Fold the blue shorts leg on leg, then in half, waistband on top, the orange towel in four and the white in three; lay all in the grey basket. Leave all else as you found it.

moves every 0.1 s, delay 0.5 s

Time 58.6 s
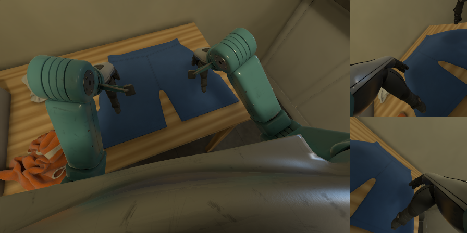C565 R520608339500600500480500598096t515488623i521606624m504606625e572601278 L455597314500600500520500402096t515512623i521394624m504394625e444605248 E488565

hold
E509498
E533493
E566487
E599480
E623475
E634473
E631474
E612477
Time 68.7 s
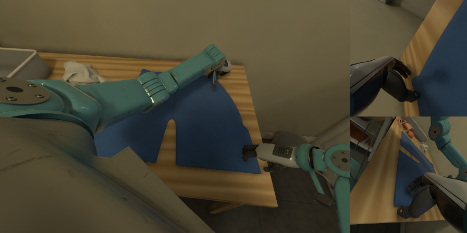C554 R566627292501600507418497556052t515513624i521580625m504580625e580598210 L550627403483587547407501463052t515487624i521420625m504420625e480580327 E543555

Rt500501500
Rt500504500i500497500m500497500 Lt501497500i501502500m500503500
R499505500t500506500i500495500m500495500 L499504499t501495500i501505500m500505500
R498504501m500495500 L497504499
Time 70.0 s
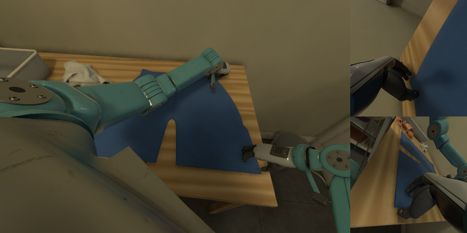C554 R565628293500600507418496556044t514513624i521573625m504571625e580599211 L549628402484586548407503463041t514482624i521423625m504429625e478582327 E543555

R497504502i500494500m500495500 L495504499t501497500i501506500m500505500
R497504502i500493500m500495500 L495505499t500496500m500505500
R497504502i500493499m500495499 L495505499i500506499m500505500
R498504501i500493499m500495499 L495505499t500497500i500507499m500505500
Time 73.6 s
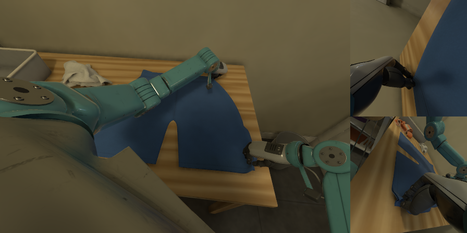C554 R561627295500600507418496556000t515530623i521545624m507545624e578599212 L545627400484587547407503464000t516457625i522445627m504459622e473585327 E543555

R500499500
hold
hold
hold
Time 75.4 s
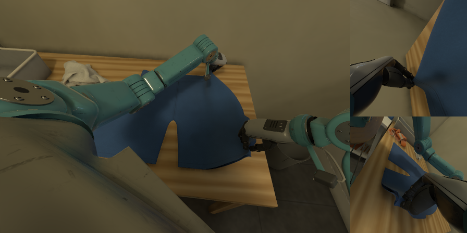C554 R549601297500600507418496557000t515530623i521544624m507545624e587588222 L541616401484587547407502464000t514455625i523446627m504458623e469584329 E543555

R473478504505502498500 L494493500501499495500
R474480504505502498500 L495494500501499495500
R476482503506502498500 L495495500501499495500
R481486503506502498500 L495496500501500495500
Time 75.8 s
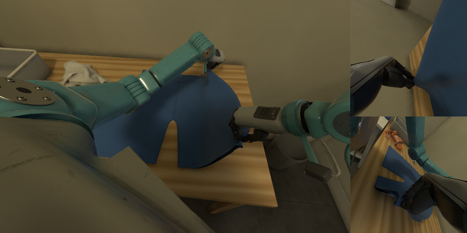C554 R539590299503599513419495558000t515530623i521544624m507545624e590580228 L539612401488587548408508463000t514455625i523446627m504458623e465585329 E543555

R485490502505502498500 L496497500501500496500
R491495501 L498498500501499497500
hold
hold
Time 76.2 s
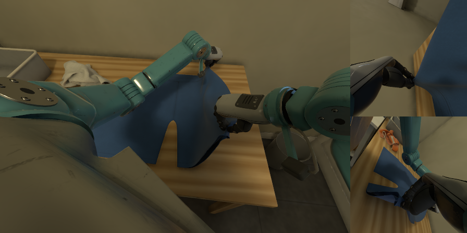C554 R528581301506598520421493560000t515530623i521544624m507545624e586576236 L537609401494587549409515461000t514455625i523446627m504458623e461586328 E543555

L501499500
hold
hold
hold
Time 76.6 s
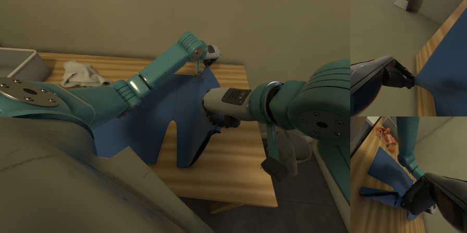C554 R523577302509596525422491562000t515530623i521544624m507545624e583574240 L535608401498586550410521461000t514455625i523446627m504458623e458588328 E543555

hold
hold
hold
hold
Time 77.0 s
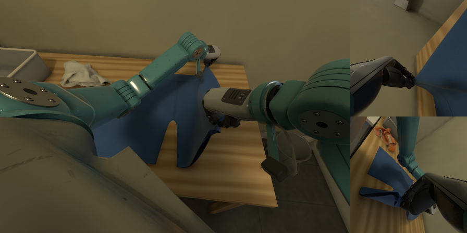C554 R523577302509596525422491562000t515530623i521544624m507545624e583574240 L535608401498586550410521461000t514455625i523446627m504458623e458588327 E543555

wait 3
B498503500
B492511500
R499499500500500499500 B484521500
B477532500
B472540499
B468546499
B465549499
L499500500 B464550499
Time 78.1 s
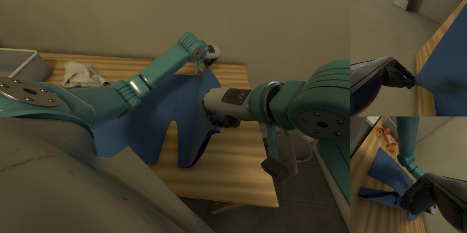C554 R523577302509596525422491562000t515530623i521544624m507545624e582574240 L535608401498586550410520461000t514455625i523446627m504458623e457588328 E543555

B464549499
B467546500
B471540500
B477532499
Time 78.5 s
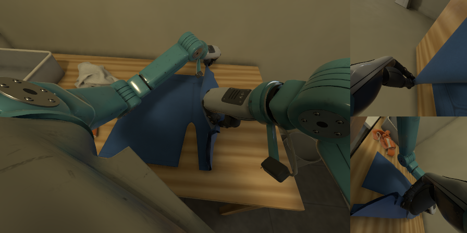C554 R523577302509596525422491562000t515530623i521544624m507545624e583574240 L535608401498586550410521461000t514455625i523446627m504458623e458588327 E543555

B484523499
B491512500
hold
hold
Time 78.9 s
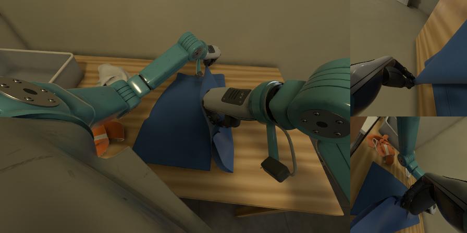C554 R523577302510596525422492562000t515530623i521544624m507545624e581574240 L536608401498586550410521461000t514455625i523446627m504458623e456588328 E543555

hold
hold
hold
hold
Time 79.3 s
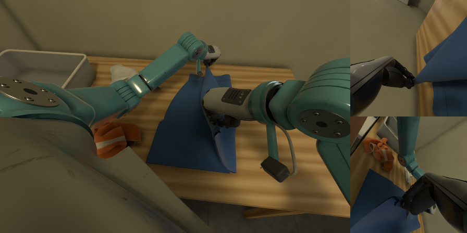C554 R523577302510596525422492562000t515530623i521544624m507545624e584574240 L536608401498586550410521461000t514455625i523446627m504458623e458588327 E543555

hold
hold
hold
hold
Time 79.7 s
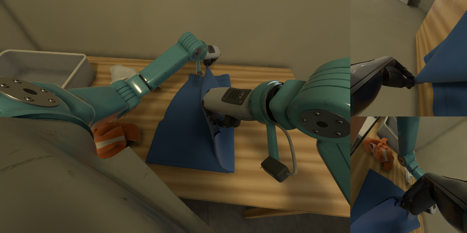C554 R523577302510596525422492562000t515530623i521544624m507545624e583574240 L535608401498586550410521461000t514455625i523446627m504458623e458588327 E543555

hold
hold
hold
R493504501498500501500 L498502500500500499500
